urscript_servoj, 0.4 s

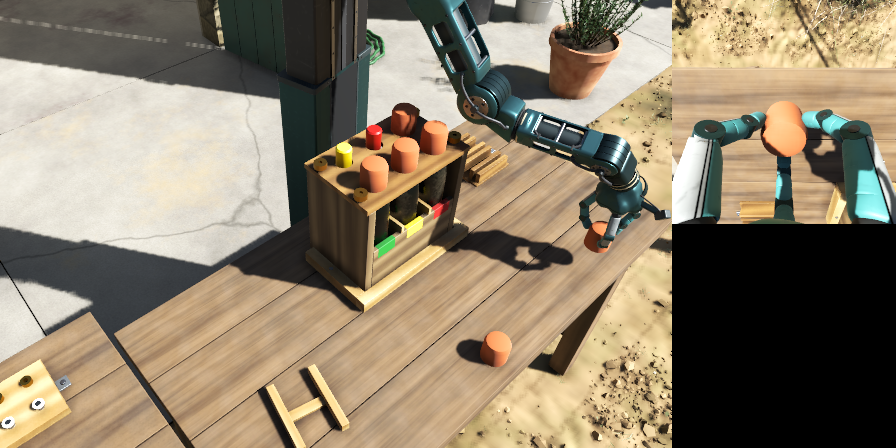R joints -4 28 61 30 -61 129, 581 80 102, 0 0 -100, -69 -72 -1, 49, tips 0 -32 152, 28 16 152, -29 17 152. Torso joints 743. Base. Camera 601 -984 1037, -40 57 -72, 82 57 0
servoj([-0.0613, 0.4877, 1.0625, 0.5286, -1.0578, 2.2475])
rq_move(170)
set_thumb([0.000, -0.032, 0.152])
set_index([0.028, 0.016, 0.152])
set_middle([-0.029, 0.017, 0.152])
set_torso([0.743])
set_base([0.000, 0.000, 0.0000])

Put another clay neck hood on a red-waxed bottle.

servoj([-0.0256, 0.4894, 1.2105, 0.5029, -1.1984, 2.3110])
rq_move(196)
set_thumb([0.000, -0.022, 0.149])
set_index([0.014, 0.008, 0.147])
set_middle([-0.015, 0.009, 0.147])
set_base([0.000, 0.000, 0.0001])
